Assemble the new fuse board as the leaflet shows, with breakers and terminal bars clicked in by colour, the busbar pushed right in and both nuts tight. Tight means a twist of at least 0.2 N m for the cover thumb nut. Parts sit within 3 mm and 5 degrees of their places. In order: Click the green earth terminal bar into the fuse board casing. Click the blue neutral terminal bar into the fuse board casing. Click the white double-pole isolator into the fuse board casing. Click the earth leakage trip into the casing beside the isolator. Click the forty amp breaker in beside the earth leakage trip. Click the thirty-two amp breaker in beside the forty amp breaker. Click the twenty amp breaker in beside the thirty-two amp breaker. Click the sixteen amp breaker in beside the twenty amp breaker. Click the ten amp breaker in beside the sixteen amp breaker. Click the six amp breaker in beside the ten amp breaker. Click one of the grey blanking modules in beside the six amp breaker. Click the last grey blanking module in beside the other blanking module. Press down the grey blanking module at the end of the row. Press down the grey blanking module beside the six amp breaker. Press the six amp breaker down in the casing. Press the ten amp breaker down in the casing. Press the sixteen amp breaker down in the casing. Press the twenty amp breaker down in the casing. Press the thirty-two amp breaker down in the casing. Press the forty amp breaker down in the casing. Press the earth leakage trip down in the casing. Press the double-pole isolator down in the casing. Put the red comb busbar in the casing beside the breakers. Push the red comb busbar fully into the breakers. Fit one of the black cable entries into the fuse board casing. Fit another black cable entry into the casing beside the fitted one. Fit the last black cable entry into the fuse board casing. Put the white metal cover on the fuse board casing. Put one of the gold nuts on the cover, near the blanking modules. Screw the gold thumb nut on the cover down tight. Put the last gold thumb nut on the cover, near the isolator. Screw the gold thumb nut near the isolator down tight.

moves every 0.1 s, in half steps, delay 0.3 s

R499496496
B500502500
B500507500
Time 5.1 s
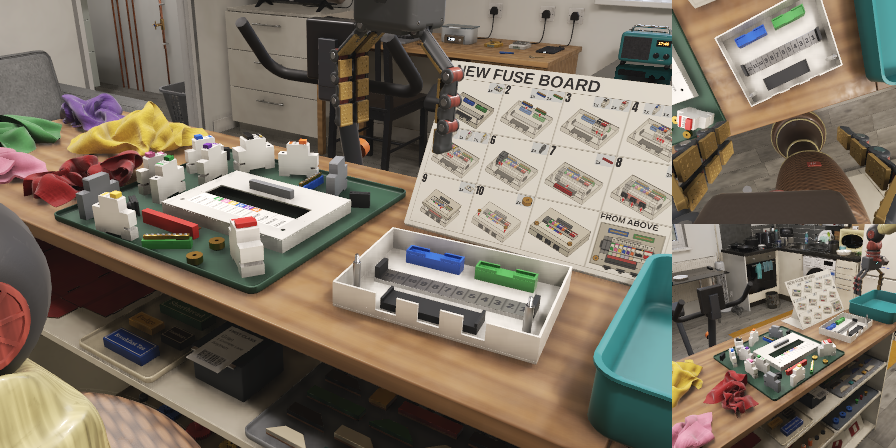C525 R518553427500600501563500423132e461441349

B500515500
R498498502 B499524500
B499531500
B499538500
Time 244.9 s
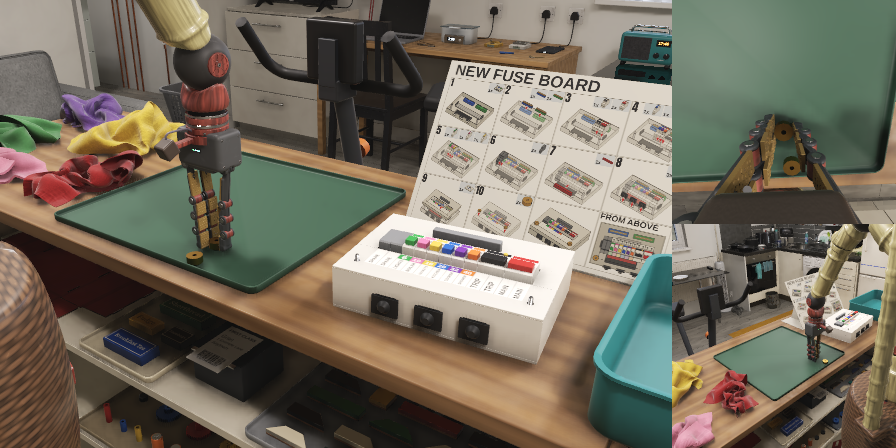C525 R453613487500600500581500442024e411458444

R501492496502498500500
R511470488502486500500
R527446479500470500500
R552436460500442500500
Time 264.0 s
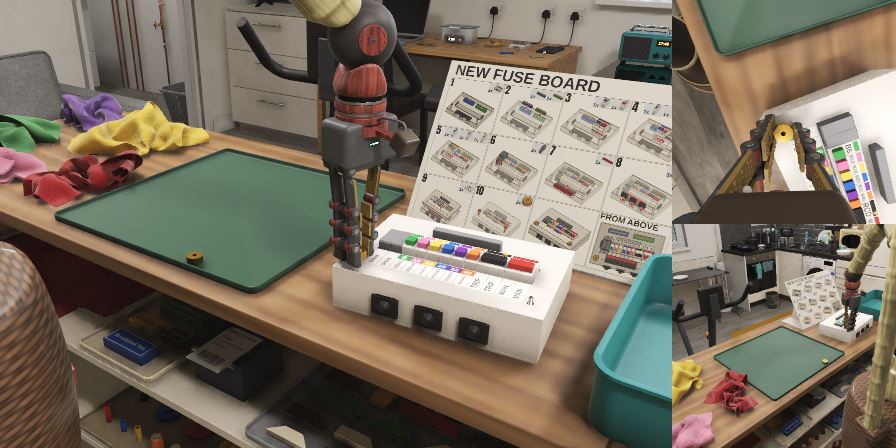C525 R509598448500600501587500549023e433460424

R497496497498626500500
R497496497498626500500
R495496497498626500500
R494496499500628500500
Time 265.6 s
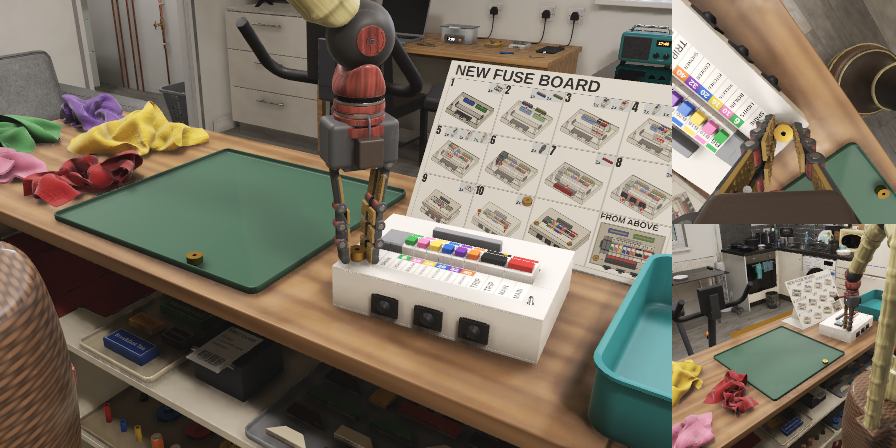C525 R509598447500600500400500491023e432460424

R498496502500618500500
R498496502500578500500
hold
R498496502500506500500
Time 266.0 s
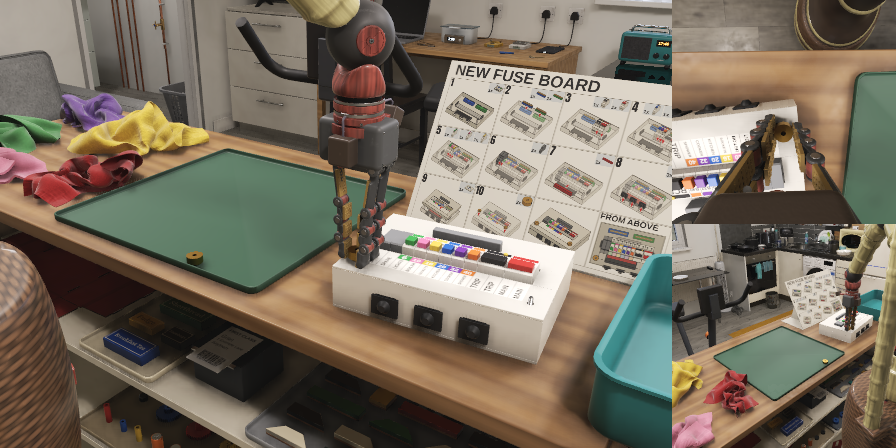C525 R509598447500600500437500578023e432460424

hold
hold
R498496502500500500510
R498496502500500500509
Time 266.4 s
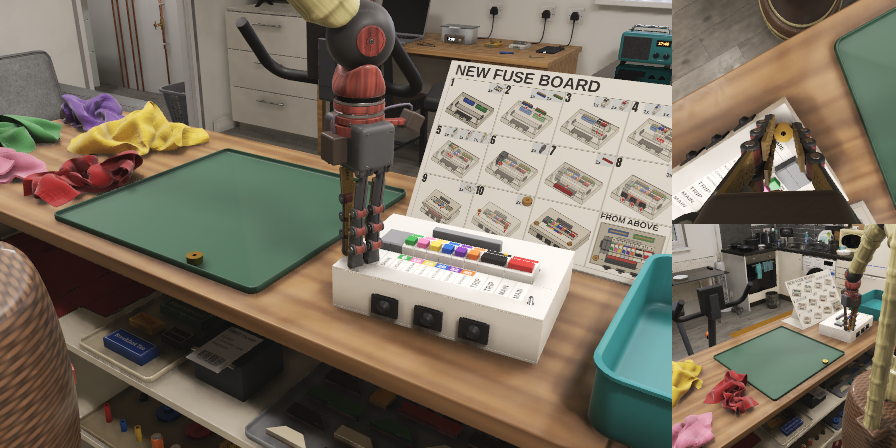C525 R509598447500600501449500586023e432460424

hold
hold
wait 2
R496496499500472500500
R497496497500426500500
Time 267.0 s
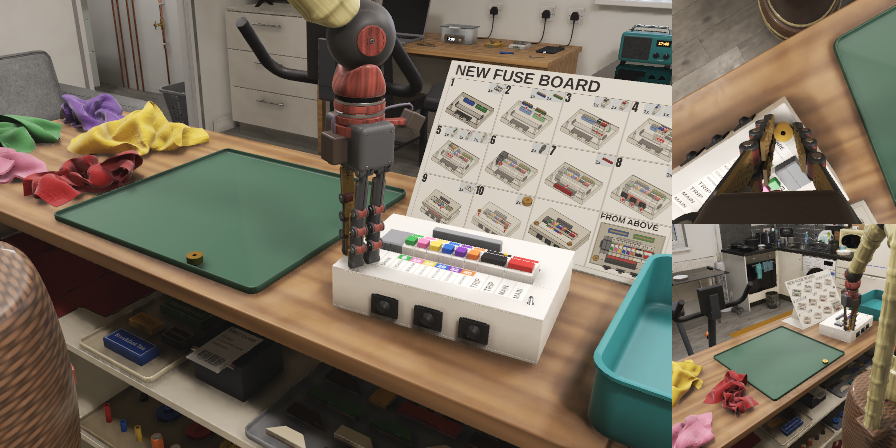C525 R509598448500600500450500586032e432460424

R497496497500388500500
R496498499500374500500
R498498500502372500500
R498496500502374500500
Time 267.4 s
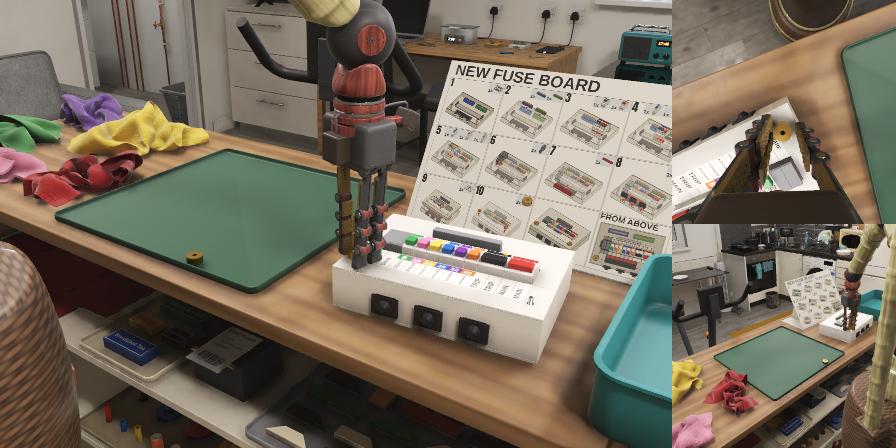C525 R509598448500600500425500566032e432460424

R498496498502374500500
R497496497500372500500
R496498499500372500500
R498496500500372500500
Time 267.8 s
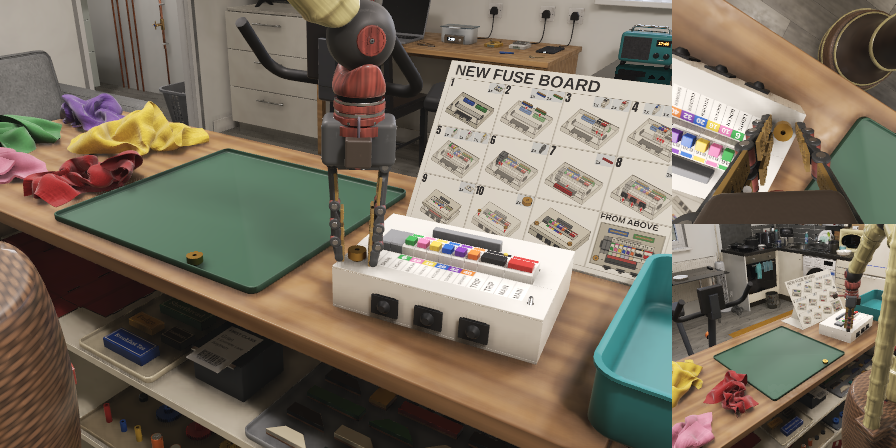C525 R509598447500600500402500483032e432460424

R498496500502374500500
R500496500502374500500
R498498500502372500500
R498498500500372500500
